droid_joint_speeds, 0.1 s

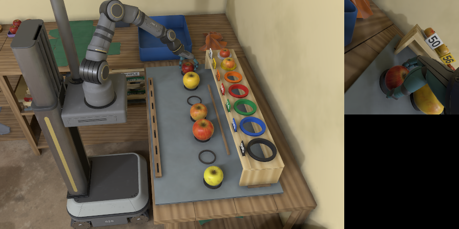R joints -66 39 -37 103 -14 20 63, 503 234 49, 0 1 -100, 98 -18 0, 67, tips 13 -2 105, 17 77 106, 3 78 105. Torso joints 513. Base. Camera 279 -1105 1028, 7 71 -70, 99 -10 0

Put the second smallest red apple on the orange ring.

[0.00, 0.00, 0.00, 0.00, 0.00, 0.00, 0.00, 0.27, 0.000, 0.000, 0.000, 0.000, 0.000, 0.000, 0.000, -0.013, 0.000, 0.000, 0.000, 0.000, 0.00]
